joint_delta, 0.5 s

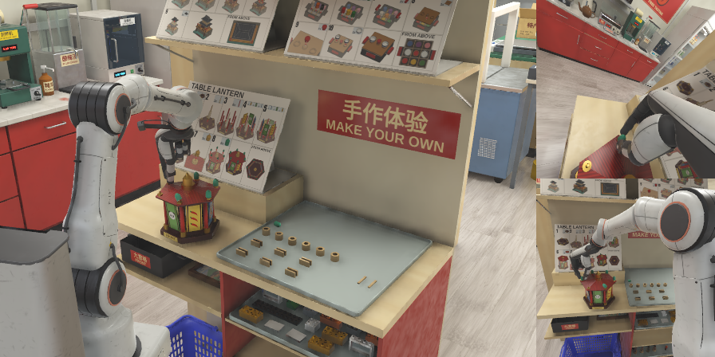R joints 2 12 98 19 52 -69, 669 81 159, -1 3 -100, 82 57 1, 1, tips 20 50 176, 23 82 178, 9 64 89, -14 61 79, -31 60 72. Torso joints 453. Base. Camera -814 -572 831, 90 21 -39, 22 -97 0

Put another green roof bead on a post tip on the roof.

R500500500500500500507t501495500i500505500m500500500r500500500l501499500 B500500500
